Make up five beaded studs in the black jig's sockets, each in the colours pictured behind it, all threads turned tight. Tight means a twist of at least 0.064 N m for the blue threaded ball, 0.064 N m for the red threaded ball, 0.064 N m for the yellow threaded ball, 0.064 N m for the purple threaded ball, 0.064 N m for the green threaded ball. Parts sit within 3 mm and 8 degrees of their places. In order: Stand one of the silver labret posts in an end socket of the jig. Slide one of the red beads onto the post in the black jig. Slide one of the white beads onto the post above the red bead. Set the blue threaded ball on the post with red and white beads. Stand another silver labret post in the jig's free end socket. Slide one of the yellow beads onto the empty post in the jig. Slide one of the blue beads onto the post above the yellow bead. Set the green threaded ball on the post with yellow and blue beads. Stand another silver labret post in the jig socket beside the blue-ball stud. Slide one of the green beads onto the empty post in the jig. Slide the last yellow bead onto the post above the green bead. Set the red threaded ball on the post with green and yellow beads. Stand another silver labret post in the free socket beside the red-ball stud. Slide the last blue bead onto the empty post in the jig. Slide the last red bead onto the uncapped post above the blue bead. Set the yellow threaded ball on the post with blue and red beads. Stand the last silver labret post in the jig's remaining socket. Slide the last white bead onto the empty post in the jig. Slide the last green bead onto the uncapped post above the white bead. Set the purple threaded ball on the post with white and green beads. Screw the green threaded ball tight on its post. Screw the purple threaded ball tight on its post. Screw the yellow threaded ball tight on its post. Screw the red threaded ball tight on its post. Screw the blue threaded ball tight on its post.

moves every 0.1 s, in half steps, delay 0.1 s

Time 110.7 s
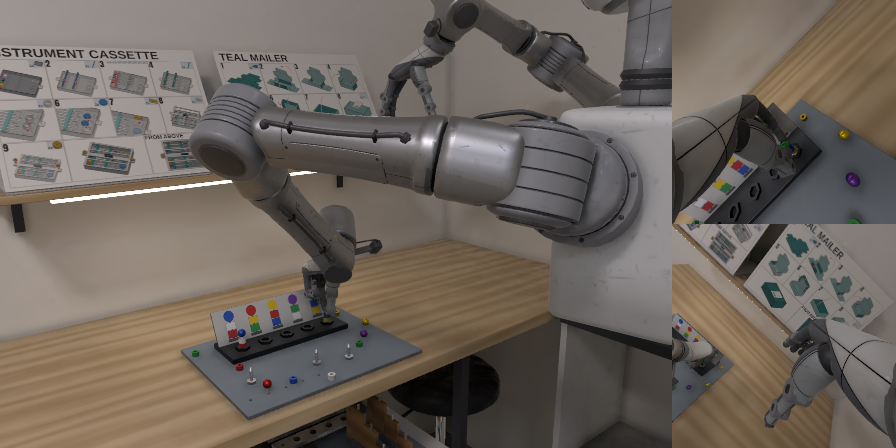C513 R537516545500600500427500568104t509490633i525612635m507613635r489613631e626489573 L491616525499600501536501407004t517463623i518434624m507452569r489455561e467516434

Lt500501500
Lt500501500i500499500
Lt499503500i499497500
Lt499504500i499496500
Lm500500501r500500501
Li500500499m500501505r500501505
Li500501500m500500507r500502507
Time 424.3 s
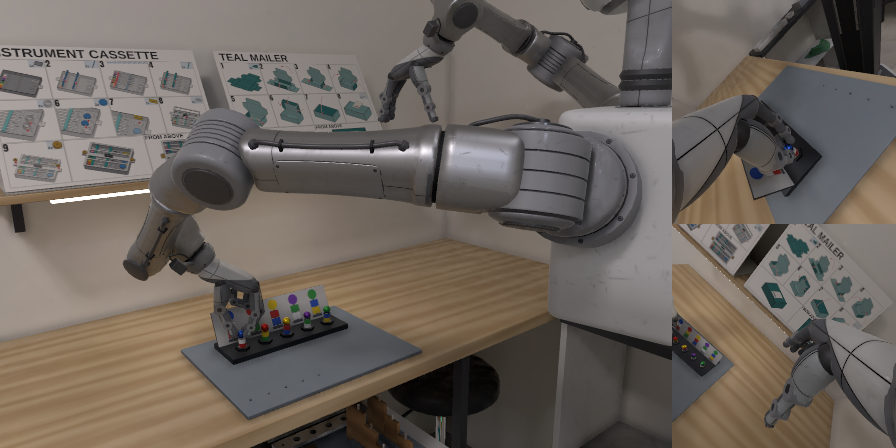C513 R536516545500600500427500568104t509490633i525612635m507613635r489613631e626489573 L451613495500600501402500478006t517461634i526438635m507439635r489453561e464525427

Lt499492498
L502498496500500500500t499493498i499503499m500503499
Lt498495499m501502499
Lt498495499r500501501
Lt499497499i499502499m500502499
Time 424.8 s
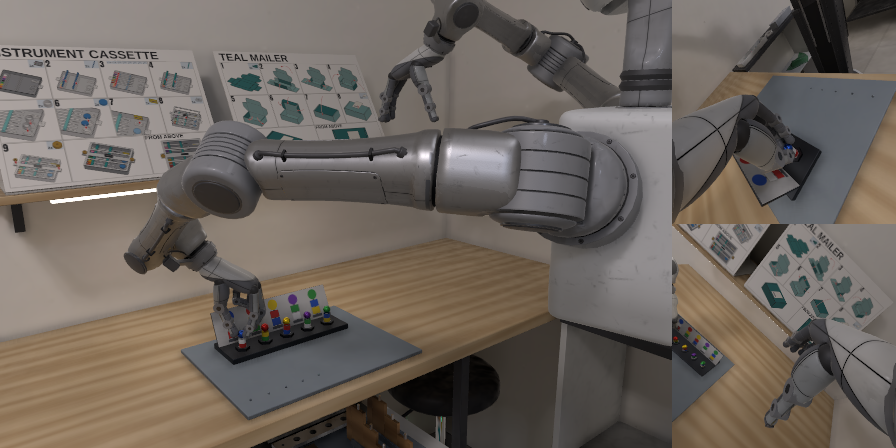C513 R537516545500600500427500568104t509490633i525612635m507613635r489613631e626489573 L451613495501600500401501489007t517461634i526438635m506439635r489453561e465528430

L502498499500496500500t500499500i500501500m499501500r500499500
L502498499500490500500t500500499i500499500m499500500r500499499
L503498498500478500500m500499500
L503498498500460500500t500501500i500499500m500499500
L503498498500430500500t500501500i500499500m500498500
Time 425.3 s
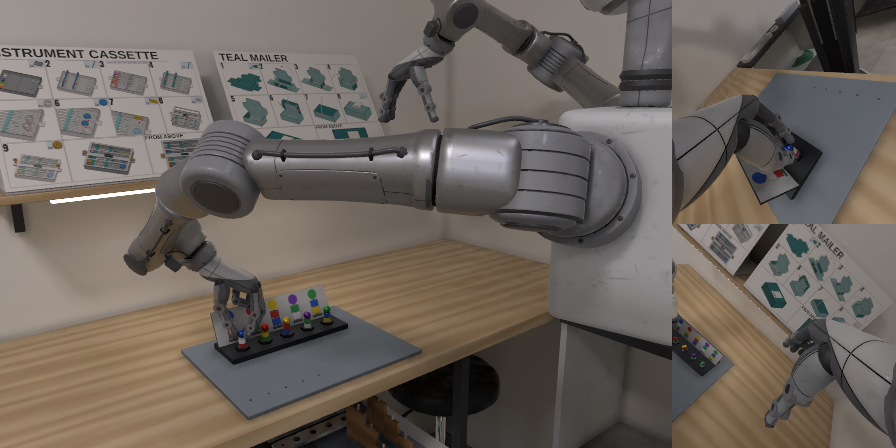C513 R536516545500600500427500568104t509490633i525612635m507613635r489613631e626489573 L451613496501600500403500477009t516462634i526437636m506438635r489453560e464526426

L503498498501406502500t499503500i500496500m500496500
L503496498501392502500t499504500i500496500m500496500e487462412
L503496498503390500500i500496500m500496500r500501502
L504496499503388500500t500502500r500502505
L504496499500388500500r500501506
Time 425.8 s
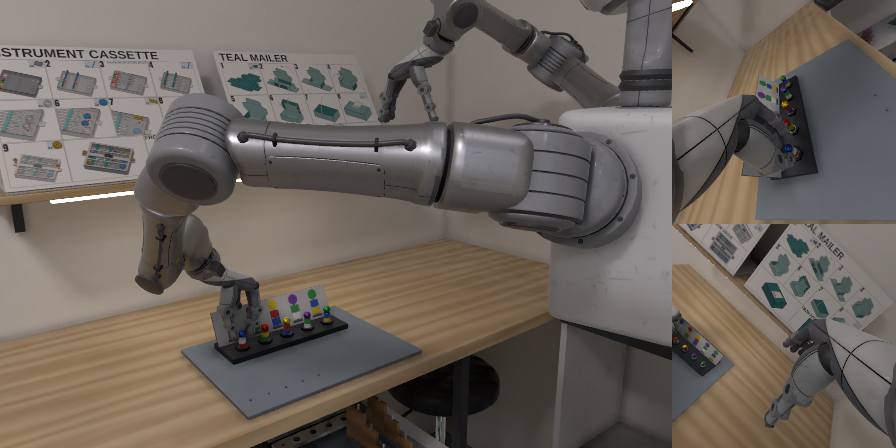C513 R536516545500600500427500568104t509490633i525612635m507613635r489613631e626489573 L451614495500600499447499415017t516466634i526433636m506433635r489453561e461518408

L504496502500390500500r500501506
L504496502501390502500r500501505
L502496503502390503500r500502504e521440561
L501494502501390504500r500501503e512476552
L501500494497388502500m501500500e500516539
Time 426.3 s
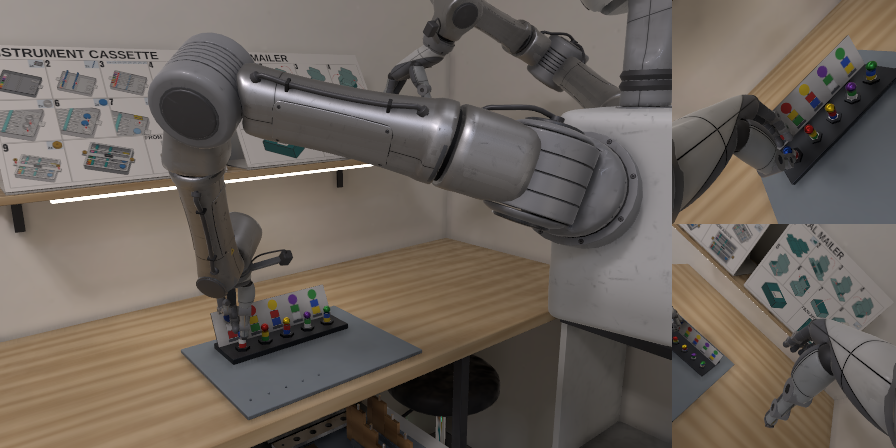C513 R536516545500600500427500568104t509490633i525612635m507613635r489613631e626489573 L451613497502600501545500410019t516467634i526432636m506432635r489456569e465501410

L501502492497388502500r500500501e493548539
L503504493497390502500e499548557
L503500498496390501500
L504498502496390501500e522518597
L504496502497390502500
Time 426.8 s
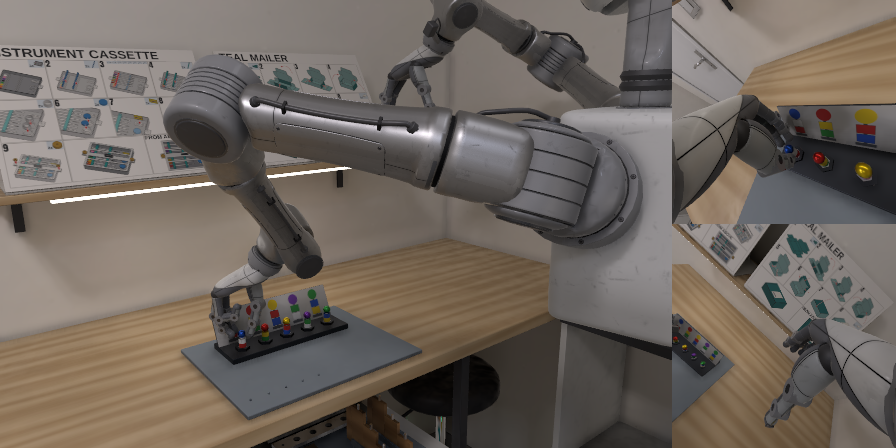C513 R536516545500600500427500568104t509490633i525612635m507613635r489613631e626489573 L451613496501600501600499491019t516467634i526432636m507432635r489456571e465508422

L504498502497390502500e528526593
L504498499497390502500
L503498500498390501500e528532575
L502498499497400500500e528528564
L503498500497438500500
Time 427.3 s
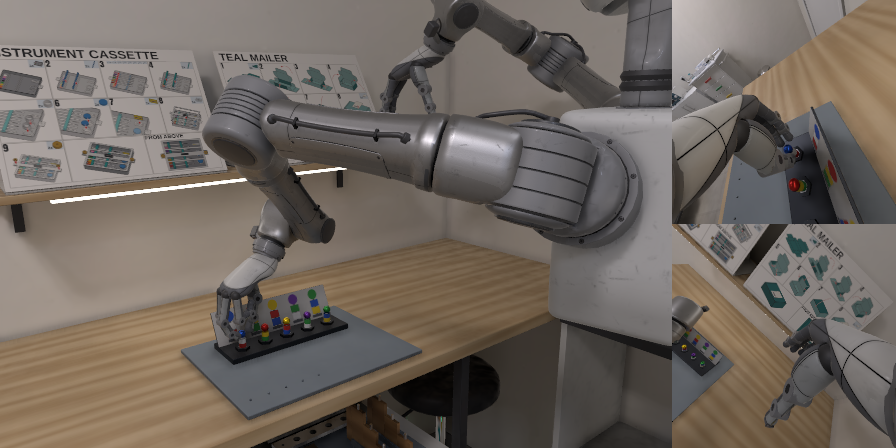C513 R537516545500600500427500568104t509490633i525612635m507613635r489613631e626489573 L451613496500600501561499579019t516467634i526432636m507432635r489456571e471513442

hold
L503498498500496500500
hold
hold
L499498498500502500500i499503500m500502500
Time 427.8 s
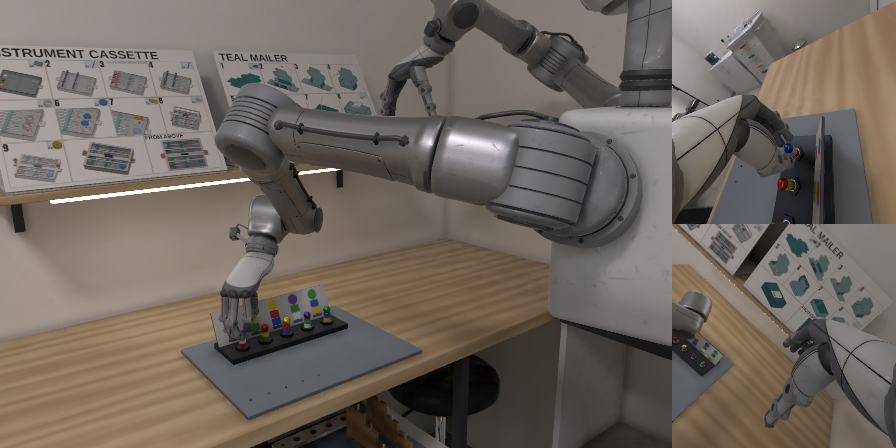C513 R537516545500600500427500568104t509490633i525612635m507613635r489613631e626489573 L451613496500600500537500593019t516467634i526432636m507432635r489456571e473515447

L497498500500504500500t500497501i499506500m500505500
L499498498501504502500m500505500
L500498497501504502500t501496501i500505500m500505500
L502498496500506500500t501494500
Lt501495498i500503499m499503499
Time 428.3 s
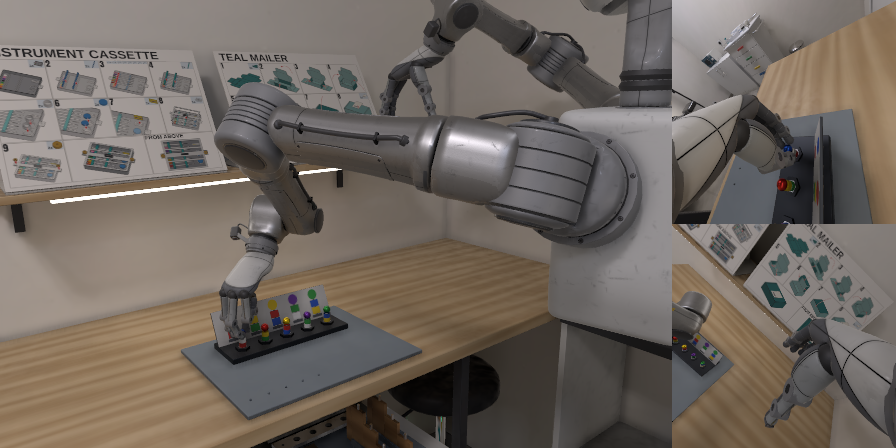C513 R537516545500600500427500568104t509490633i525612635m507613635r489613631e626489573 L451613496500600500540500592011t516464635i525437636m507437636r489456571e473515446

L500498497500504500500t501491497i499504498m499504498r500500497
L499498498500512500500t501492497i499505498m499505497
L500498497500546500500t500492498r500500497
L502498496500580500500t500492498r500500497e488476469
L503498498501598502500t500491497m500505498r500500497
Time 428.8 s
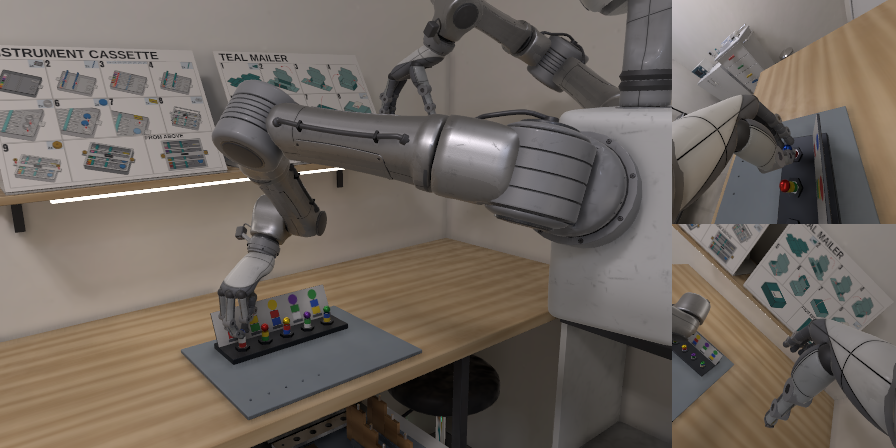C513 R536516546500600500427500568104t509490633i525612635m507613635r489613631e626489573 L451613496500600499561500579007t516462634i525440635m506438635r489456568e471512442

L502498496503602500500t500491497r500500497e481474445
L502500496502602499500t500491497r500499497e472494425
L502500496500604500500t500492498r500499497
L502500496502604499500t500492498r500499497
L502498496502604499500t500492498r500499497
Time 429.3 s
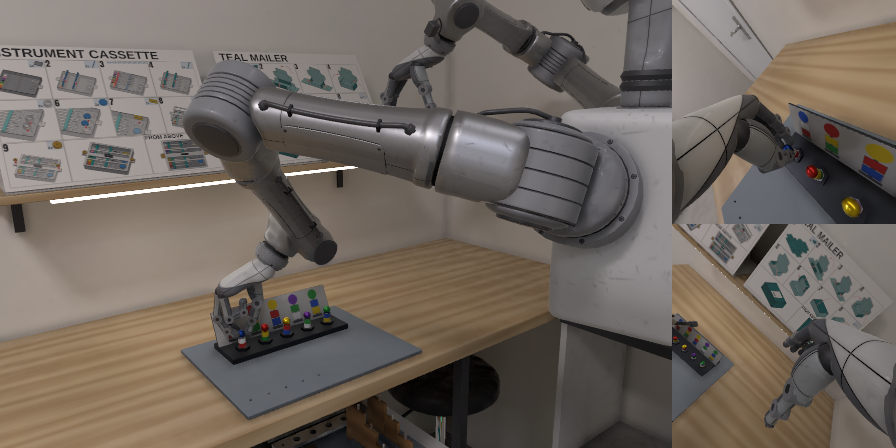C513 R537516545500600500427500568104t509490633i525612635m507613635r489613631e626489573 L451613496500600499600500508006t517461634i525440635m506438635r489456563e466509428

L504498495502602499500t500491497e479518400
L502500496502602499500t499492497r500499499
L500498497502602499500t499492497r500499499
L499498496502604499500t499492498
L499498496503604498500t499492498
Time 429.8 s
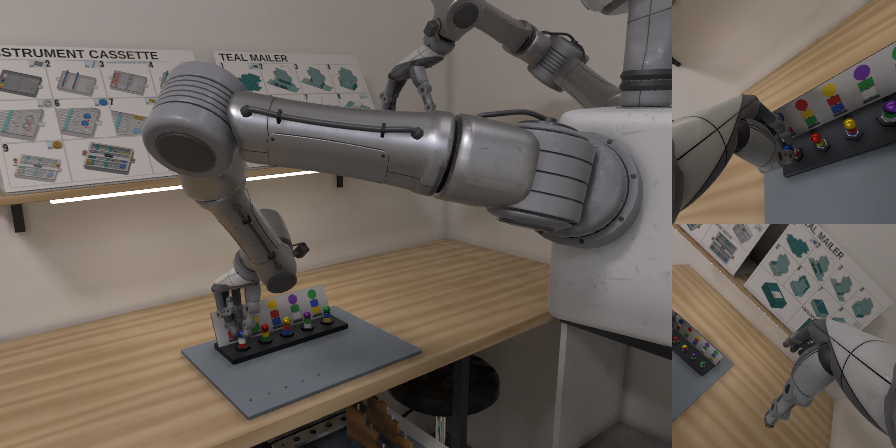C513 R536516545500600500427500568104t509490633i525612635m507613635r489613631e626489573 L451613496499600498558499419006t517461634i525440635m506439635r489454560e462510403

L499498498503604498500t499492498
L499498498502602499500t499492497e507478549
L500496500502602499500t499492497e504500561
L500496500500602497500t499492497e498534553
L499498498499604498500t498492498m500503499e493568546
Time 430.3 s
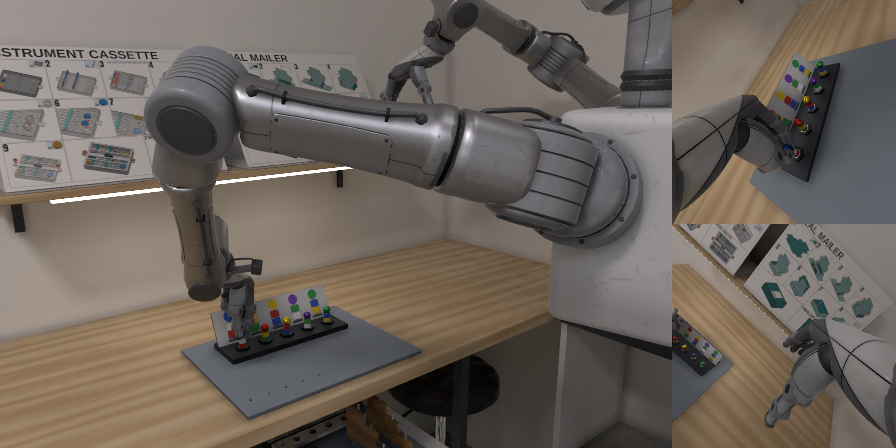C513 R536516545500600500427500568104t509490633i525612635m507613635r489613631e626489573 L451613496499600500477500403006t517462634i525439635m506440635r489454560e463506408

L499500496497604500500t498493498i499504499e494588551
L499502496497596500500t498493498e501580565
L500502497499560498500t498494498i499506498
Lt497497500m501501500r500500501
Lt497498500m501500500r500500502
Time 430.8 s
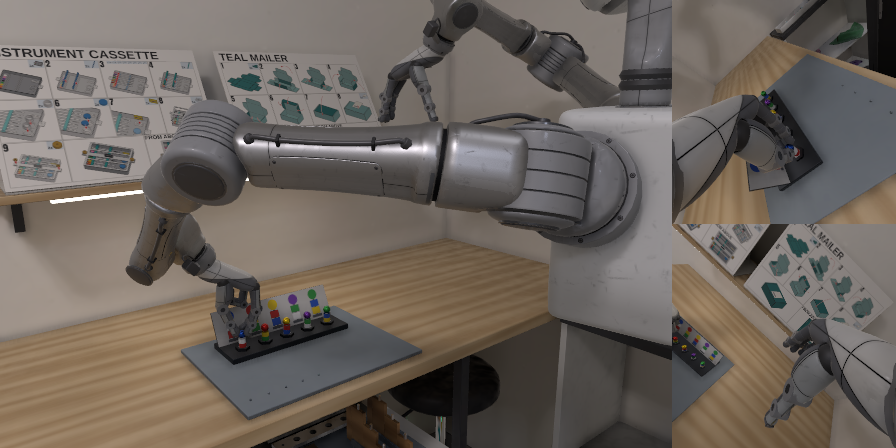C513 R536516545500600500427500568104t509490633i525612635m507613635r489613631e626489573 L450613496500600501413500450003t517459633i526438636m506441634r489454560e462521420

Lt497497499r500501503
L502502496t497496498m500499500
Lt497496498i499505498
L502498499500500500500t497496499i499506498
Lt497496499
Lt497496499
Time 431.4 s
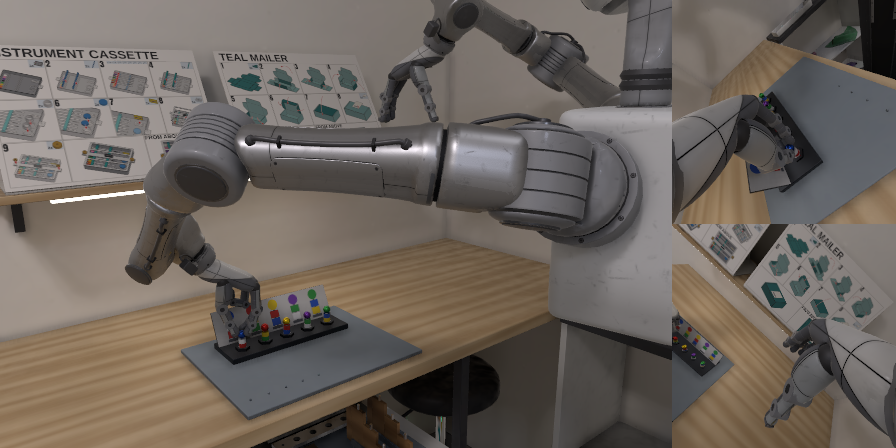C513 R537516545500600500427500568104t509490633i525612635m507613635r489613631e626489573 L451613496500600500412500452004t517460634i526439635m506442634r489455563e462521420

Lt497496498
Lt498496499i499505498
L503502498500496500500t499499500i499502500
L503504498500492500500t500501500i500499500
L502504496498482501500
L502504496500468500500t500501500i500499500m500498500
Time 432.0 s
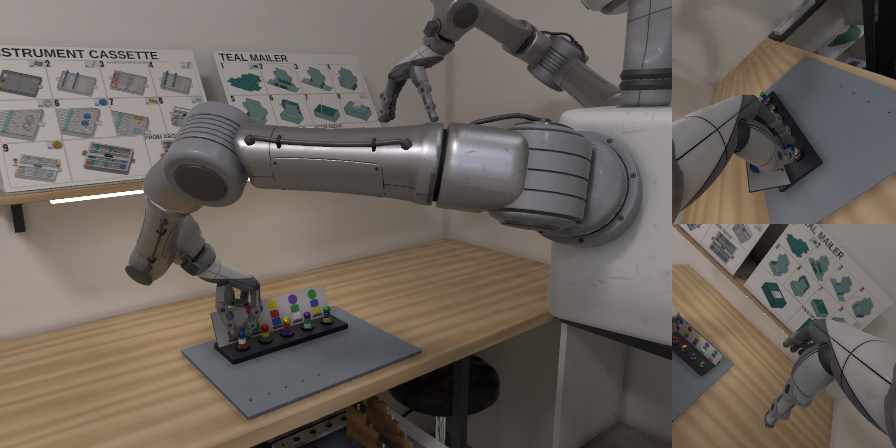C513 R537516545500600500427500568104t509490633i525612635m507613635r489613631e626489573 L451613496500600500415500448005t517461634i526438636m506442634r489455563e462521419

L502504496500442500500t500501500i500499500
L502504496500418500500t500503500i500497500m500496500
L504502495500406500500t499506500i500493500m500491501r500501502
L505500497500402500500t499507500i499492499m500490501r500501505
L504498499501402502500t499504500i499496500m500492501r500501506
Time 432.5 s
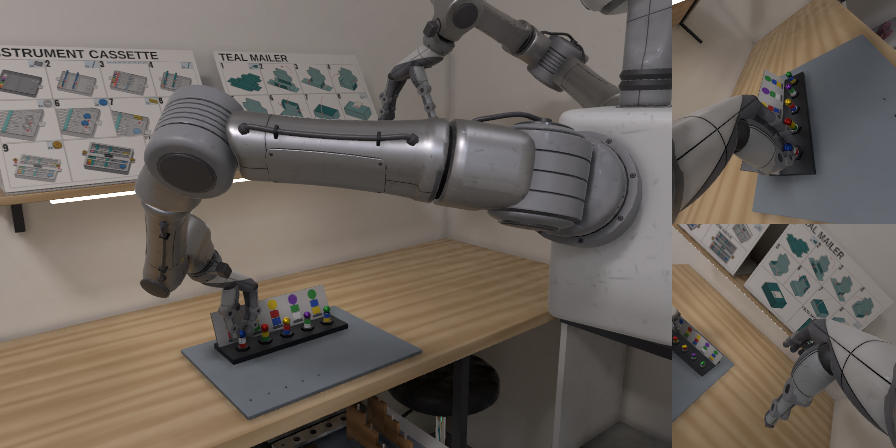C513 R536516545500600500427500568104t509490633i525612635m507613635r489613631e626489573 L451614495500600499455499411013t516465634i526435635m506437634r489455563e461515407

L506496501501402502500t500501501m500498501r500501505
L506496501503402500500r500501503
L504496502501402502500t500499500i500501500r500500502e511464536
L501496502501402502500e504494534
L503500498498402501500r500500501e496530525
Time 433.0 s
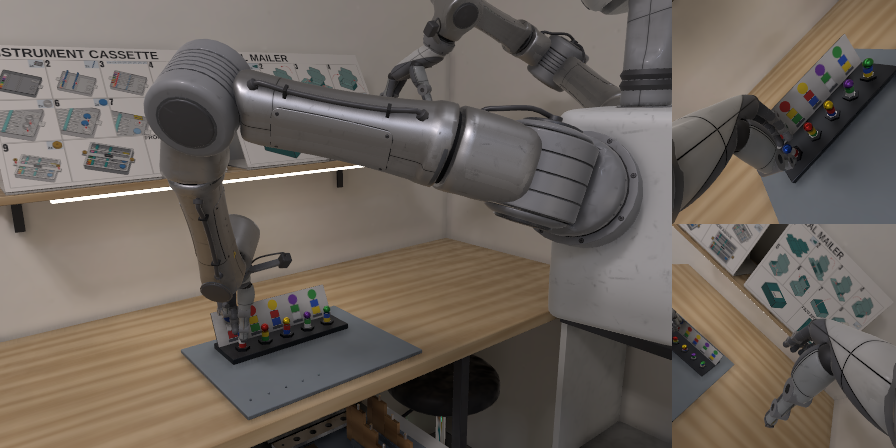C513 R537516545500600500427500568104t509490633i525612635m507613635r489613631e626489573 L451614496501600501549500413021t515468634i525431635m506431635r489456570e464503409

L502502496497402502500e491552526
L504502495497406502500
L505500497497438502500
hold
hold
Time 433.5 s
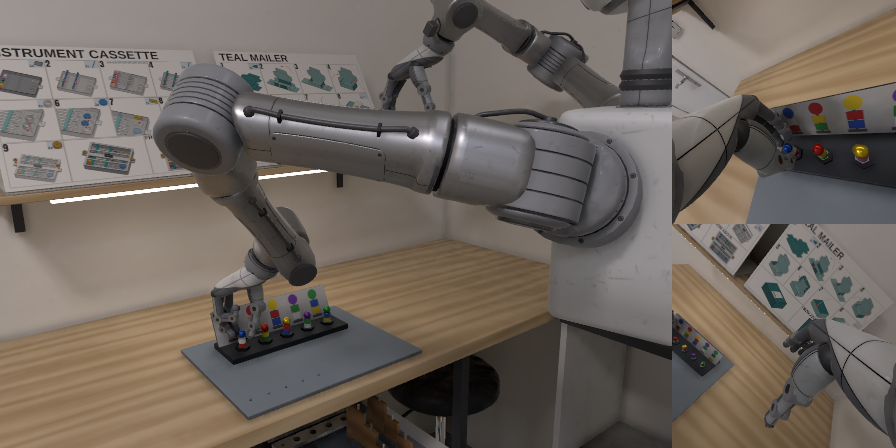C513 R536516545500600500427500568104t509490633i525612635m507613635r489613631e626489573 L451614495501600500594499465021t516468634i525431635m506431635r489457571e463510415

L503498498
hold
hold
hold
L501498502
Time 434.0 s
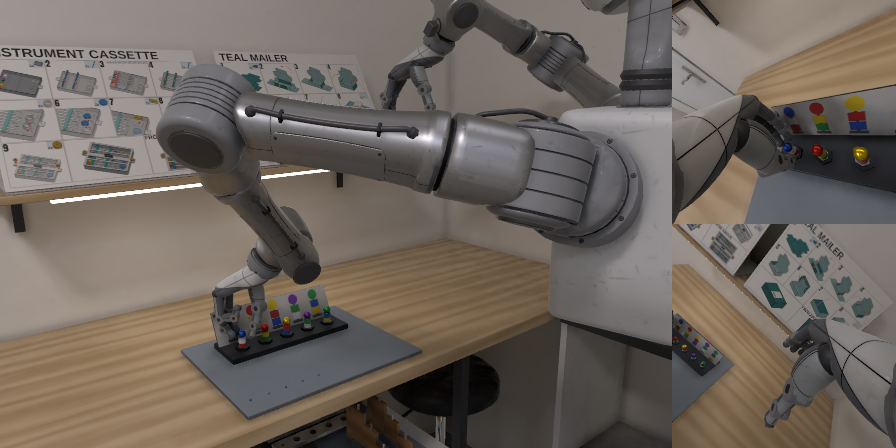C513 R536516545500600500427500568104t509490633i525612635m507613635r489613631e626489573 L452614495500600499594500467021t516468634i525431635m506431635r489457571e463510416

hold
hold
hold
L502498499503500500500t500498500i500503500m500503500
L502498499503502500500t501496500i500505500m500505500
Li500505500m500505500
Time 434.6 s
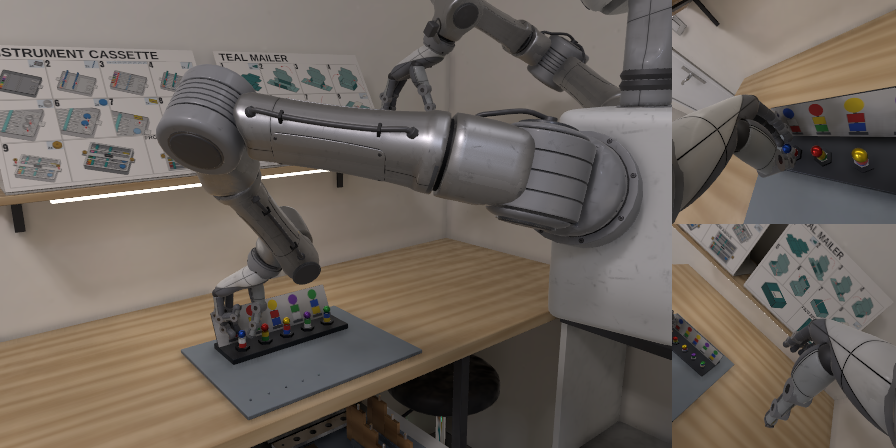C513 R537516545500600500427500568104t509490633i525612635m507613635r489613631e626489573 L451614496500600500594500467019t516467634i525432635m506432635r489457571e463511416

L500498497500504500500t501496500i500505500m500505500
L502498499500506500500i500505500m500505500
L502498499500506500500t500497501
L502498499500504500500t500497499i500502499m500502499
L502500496500504500500t501488496i499505498m500505497r500500498
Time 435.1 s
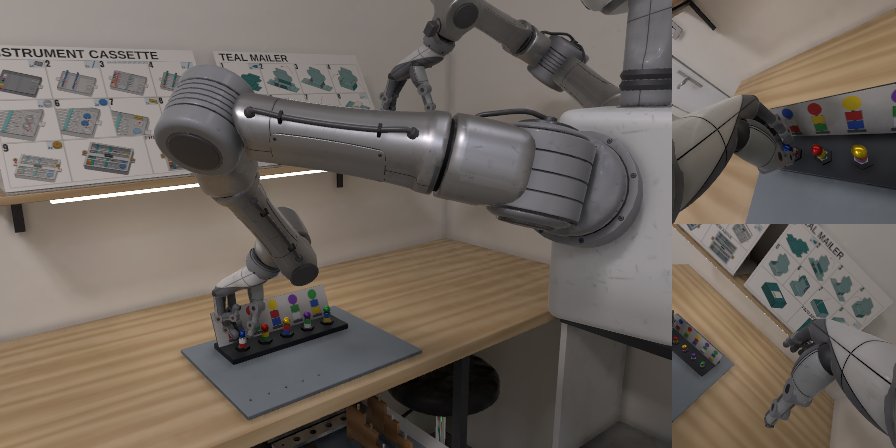C513 R537516545500600500427500568104t509490633i525612635m507613635r489613631e626489573 L451614496500600500593500462009t516464635i526439636m506438636r489457571e463511414

L502500496500504500500t502480492i498508496m500509495r500500497
L502498499500508500500t502480492i498509496m500510495r500500497
L502498499501528502500t501488496i499506498m500507497r500500497e499498488
L502498499501550502500t500488496m499507496r500500497
L500498497500560500500t501487495m499508496r500500497
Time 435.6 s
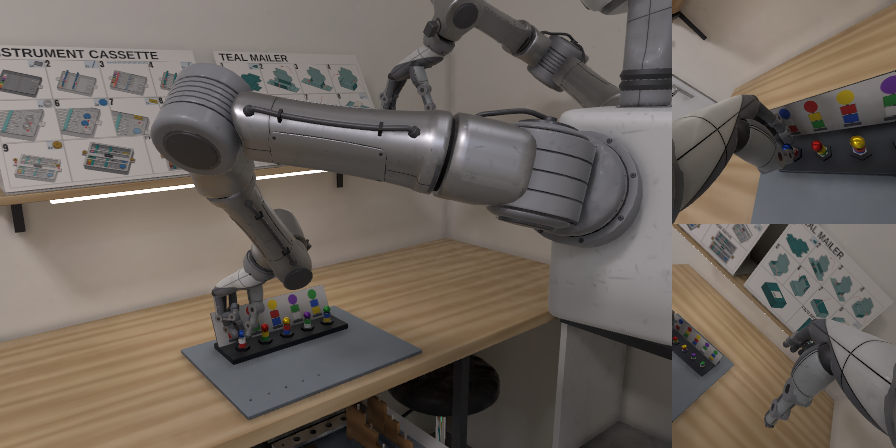C513 R536516545500600500427500568104t509490633i525612635m507613635r489613631e626489573 L451614496499600500586501449006t517461633i526439635m507438635r489456567e462510412

L500498497502560499500t501485495i498508497m499509496r500500497
L500498497502556499500t501482493i498509496r500499497
L500498497500552500500t501482493i497510496m500509495r500499497e500496483
L500498497500546500500t501482493r500499497
L502498499500538500500t501483493r500499498
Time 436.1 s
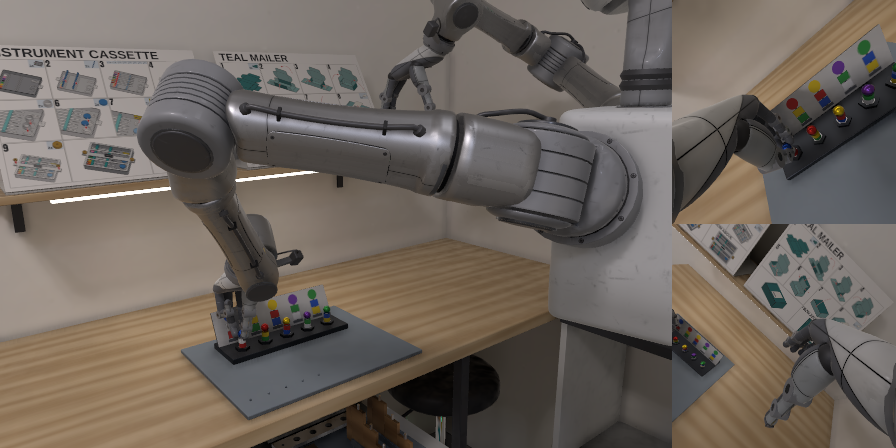C513 R536516545500600500427500568104t509490633i525612635m507613635r489613631e626489573 L451614495499600500547500412005t517460633i525439635m506440634r489455562e462509402

L502498499502522499500t501483494i498511496
Lt500483493r500498499
L502496499500502500500t500483493m500508496
Lt500483493
Lt500483494
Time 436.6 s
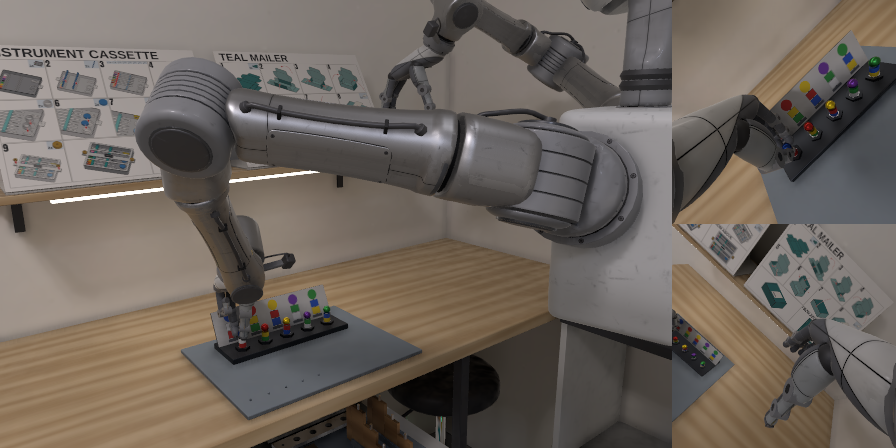C513 R536516545500600500427500568104t509490633i525612635m507613635r489613631e626489573 L451614495500600500538500407004t517459633i525438635m505439634r489453560e462509402

Lt500484494
Lt500484494
Lt500483493
L502496499t499483493
Lt499484494m501508496
Lt499484494
Lt499484494
Lt499484494
Lt499492497i499506498m500504498
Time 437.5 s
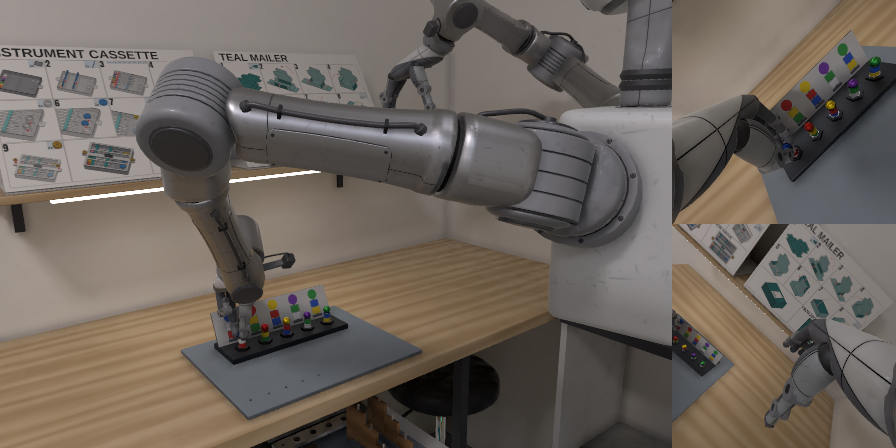C513 R536516545500600500427500568104t509490633i525612635m507613635r489613631e626489573 L451614495500600500538500408005t517460633i526438635m506439635r489453560e462509402

Lt500499500i499500500m499500500
Lt500501500i500499500m500499500
hold
Li500500499m501499500
Lt500501500i500499500m500499500
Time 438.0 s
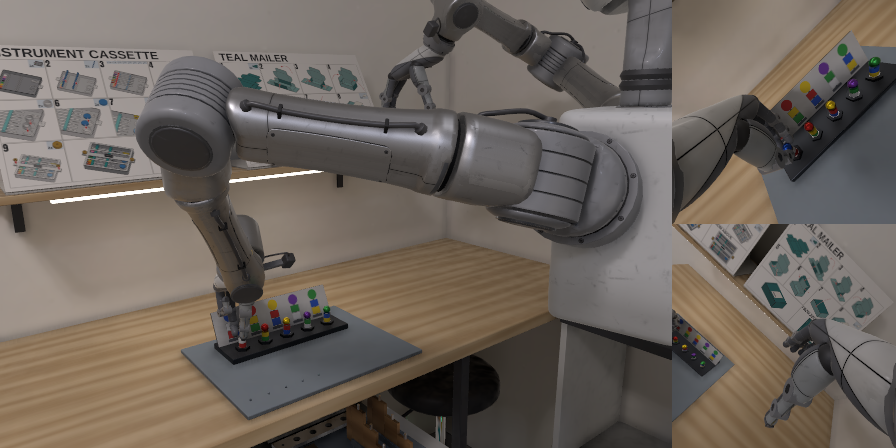C513 R536516545500600500427500568104t509490633i525612635m507613635r489613631e626489573 L451614495500600500538500407009t517462633i526436636m506438635r489453560e462509402

Lt499504500i500495500m500494500
Lt499508500i499492500m500491500r500502505
Li500494500r500503507
Lt499504501i500497500m501497500r500503507
Lr500501506
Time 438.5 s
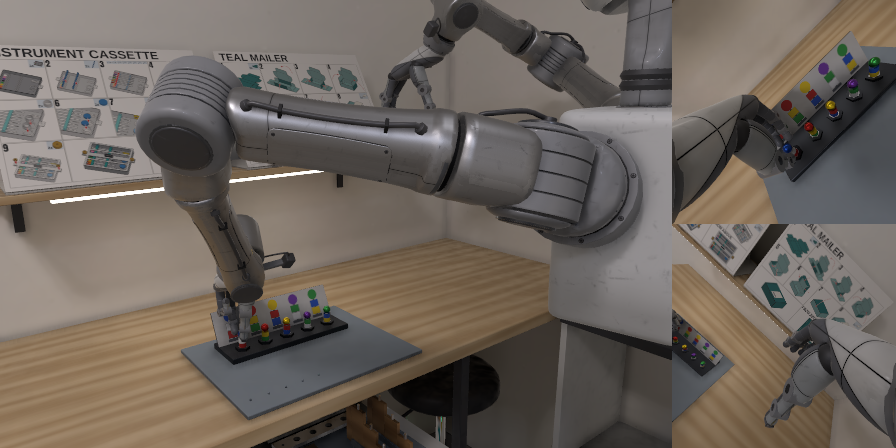C513 R536516545500600500427500568104t509490633i525612635m507613635r489613631e626489573 L451614495500600500538500407024t515469633i525429635m506429635r489456566e462509402

hold
Lr500500503
L502496499
L502480499500498500500
L503454498500494500500
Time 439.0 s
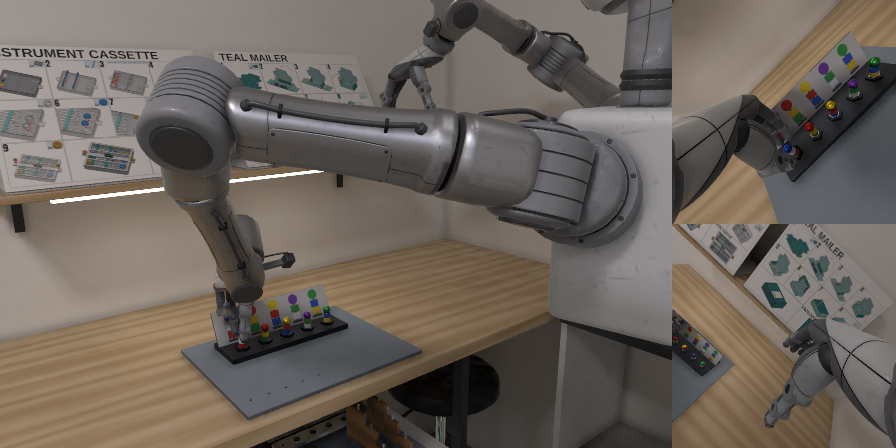C513 R536516545500600500427500568104t509490633i525612635m507613635r489613631e626489573 L451614495500600500538500407024t515470634i526429635m507429635r489457571e462509402

L505426494500490500500e512448486
L507406485500486500500e515444470
L513402469500484500500e516456450
L520412449500484500500e517470430
L527438427498484501500e518482421
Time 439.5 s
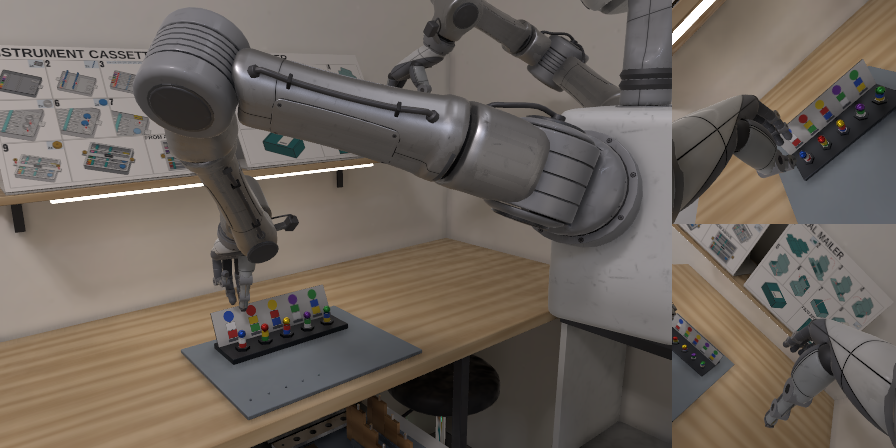C513 R537516545500600500427500568104t509490633i525612635m507613635r489613631e626489573 L453593491500600501548501412024t515469634i526429635m507429635r489457571e466496389

L533470411498484501500
L531496415499486498500
L523510435499490498500
L515512462499494498500
hold
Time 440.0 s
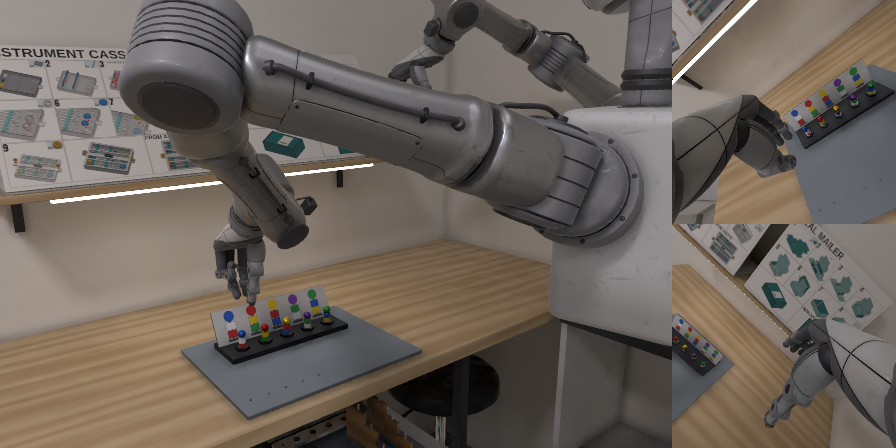C513 R537516545500600500427500568104t509490633i525612635m507613635r489613631e626489573 L459587473500600501558501418024t515469634i526429635m507429635r489457571e470497372

hold
L503500500
hold
hold
hold
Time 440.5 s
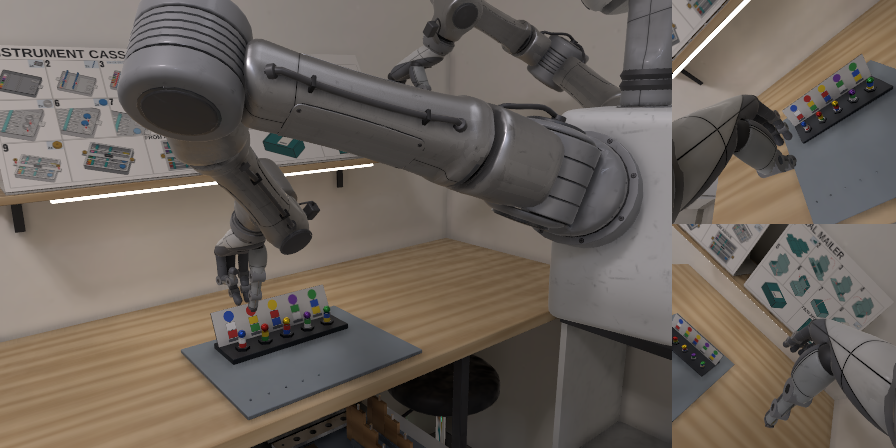C513 R536516545500600500427500568104t509490633i525612635m507613635r489613631e626489573 L460589471500600501559500419024t515469634i526429635m507429635r489457571e470497370

hold
hold
hold
hold
hold
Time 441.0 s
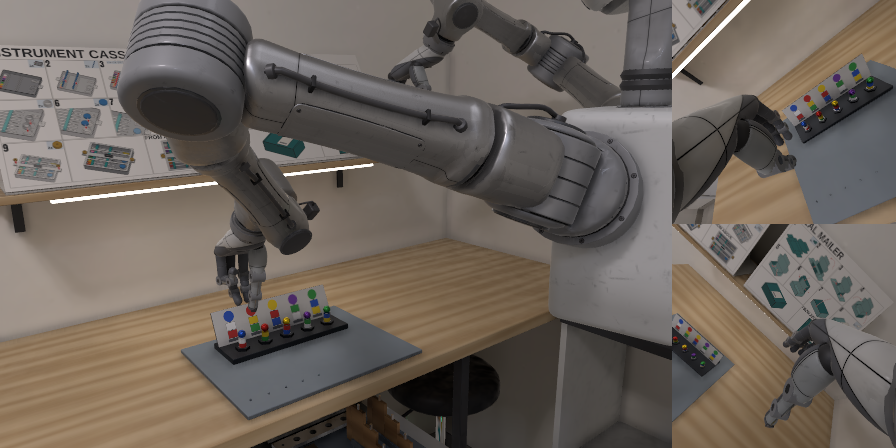C513 R536516545500600500427500568104t509490633i525612635m507613635r489613631e626489573 L460589471500600501559500419024t515469634i526429635m507429635r489457571e470497370

hold
hold
hold
hold
hold
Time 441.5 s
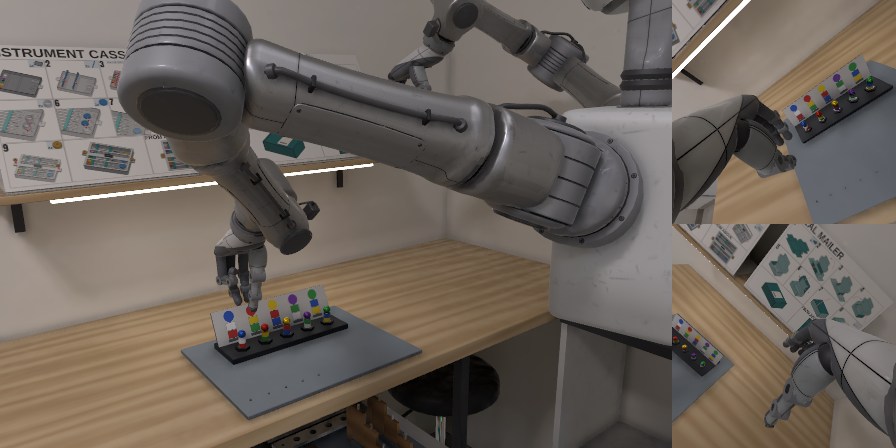C513 R536516545500600500427500568104t509490633i525612635m507613635r489613631e626489573 L460589471500600501559500419024t515469634i526429635m507429635r489457571e470497370

done
